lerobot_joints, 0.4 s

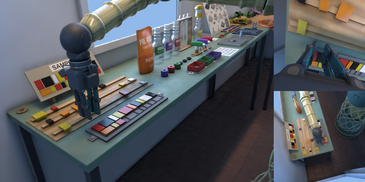R joints 101 26 70 88 101 76 -84, 817 -38 58, -1 0 -100, -60 -80 0, 24. Torso joints 578. Camera 607 585 414, 8 -90 -43, -100 -5 -7
{"j1.pos": 100.7, "j2.pos": 25.9, "j3.pos": 70.2, "j4.pos": 87.8, "j5.pos": 100.8, "j6.pos": 75.8, "j7.pos": -84.4, "grip.pos": 21, "t1.pos": 578.2}

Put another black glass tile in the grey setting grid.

{"j1.pos": 97.8, "j2.pos": 19.3, "j3.pos": 71.2, "j4.pos": 68.7, "j5.pos": 102.9, "j6.pos": 77.7, "j7.pos": -97.0, "grip.pos": 21, "t1.pos": 578.2}
